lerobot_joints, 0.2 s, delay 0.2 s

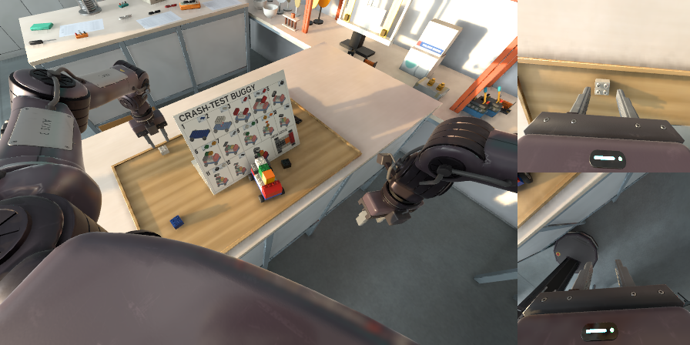R joints 106 40 -115 114 -71 5 130, 423 -153 168, 0 0 -100, 55 -84 0, 42. L joints 85 57 -122 39 -62 26 -41, 480 621 67, 1 -1 -100, 86 -50 1, 48. Torso joints 884. Base. Head 24 56. Camera 122 31 683, 51 22 -83, 40 -92 0
{"right_j1.pos": 105.9, "right_j2.pos": 40.0, "right_j3.pos": -115.5, "right_j4.pos": 114.5, "right_j5.pos": -71.0, "right_j6.pos": 4.9, "right_j7.pos": 129.6, "right_grip.pos": 38, "left_j1.pos": 84.6, "left_j2.pos": 57.3, "left_j3.pos": -122.3, "left_j4.pos": 39.4, "left_j5.pos": -61.6, "left_j6.pos": 25.9, "left_j7.pos": -40.6, "left_grip.pos": 43, "t1.pos": 884.0, "forward.pos": 0.0, "left.pos": 0.0, "turn_left.pos": 0.0, "pan.pos": 23.7, "tilt.pos": 55.8}

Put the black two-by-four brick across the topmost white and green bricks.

{"right_j1.pos": 105.9, "right_j2.pos": 40.0, "right_j3.pos": -115.5, "right_j4.pos": 114.5, "right_j5.pos": -71.0, "right_j6.pos": 4.9, "right_j7.pos": 129.5, "right_grip.pos": 38, "left_j1.pos": 79.2, "left_j2.pos": 55.9, "left_j3.pos": -120.8, "left_j4.pos": 37.5, "left_j5.pos": -57.7, "left_j6.pos": 26.6, "left_j7.pos": -38.2, "left_grip.pos": 43, "t1.pos": 884.0, "forward.pos": 0.1, "left.pos": -0.2, "turn_left.pos": 0.0, "pan.pos": 23.7, "tilt.pos": 55.8}
